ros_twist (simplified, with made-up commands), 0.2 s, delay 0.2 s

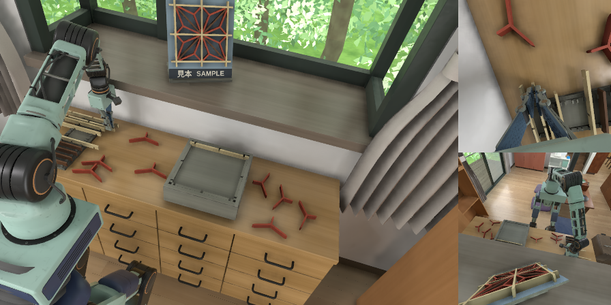R 618 210 44, 5 -1 -100, -100 0 -5, 5. Base. Camera -269 -451 934, 71 11 -69, 26 -96 12

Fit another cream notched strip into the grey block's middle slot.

twist: {linear: {x: 0.002, y: -0.046, z: 0.000}, angular: {x: 0.00, y: 0.00, z: 0.00}}
gripper: {position: 0.000}
cmd_vel: {linear: {x: 0.000, y: 0.000}, angular: {z: 0.00}}
